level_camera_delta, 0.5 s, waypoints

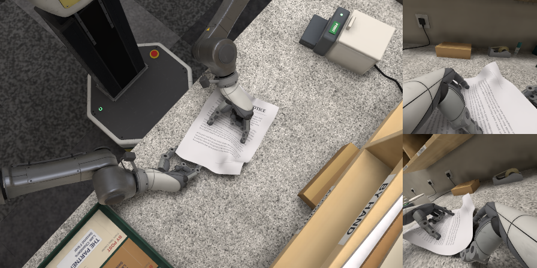R -44 928 152, 42 57 70, 84 4 -54, 37, tips 13 14 134, 16 87 136, 7 47 80, -11 43 71. L 71 937 227, -30 79 -54, -89 -3 45, 64, tips 9 6 134, 17 -103 136, 7 -47 80, -11 -43 72. Camera 953, -1 97 23, 100 1 0

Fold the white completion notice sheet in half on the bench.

R534492485500500500501t500500500i500500500m500500501r500499500 L500503500500500500498t501498500i499501500m500500500r500500500
